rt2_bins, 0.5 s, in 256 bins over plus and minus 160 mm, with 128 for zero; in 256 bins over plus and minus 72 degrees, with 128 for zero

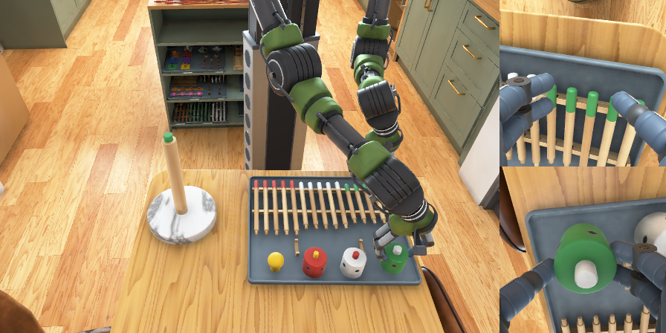R 721 -40 1027, 0 0 -100, -32 -95 0, 42, tips 0 -29 144, 12 31 146, -12 30 146. L 456 35 1013, -7 -20 -98, 31 93 -21, 50, tips 0 34 145, 12 -33 147, -12 -33 147. Base. Camera 1083 -509 1762, -68 23 -69, 31 95 0

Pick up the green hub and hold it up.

0 132 115 181 182 131 95 199 128 128 128 128 128 128 128 128 128 128 128 128 128 128 128 153 128 128 128 128 128 128 128 128 128 128 128 128
